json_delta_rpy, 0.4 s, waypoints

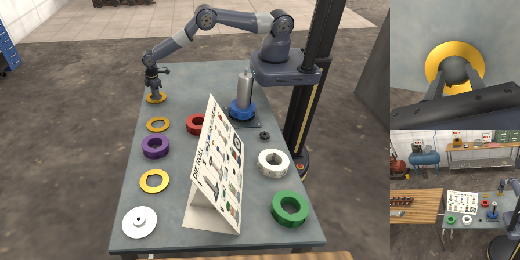R 705 46 21, -1 1 -100, -49 87 1, 45. Base. Camera 495 1277 815, 0 -76 -65, -100 3 -4

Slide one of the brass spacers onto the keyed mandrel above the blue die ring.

{"arm": {"position": {"x": 0.2, "y": 0.0, "z": 43.0}, "rotation": {"roll": 0.0, "pitch": -0.1, "yaw": 0.0}, "grip": 0.60}, "base": {"forward": 0.0, "left": 0.1, "turn_left": 0.0}}
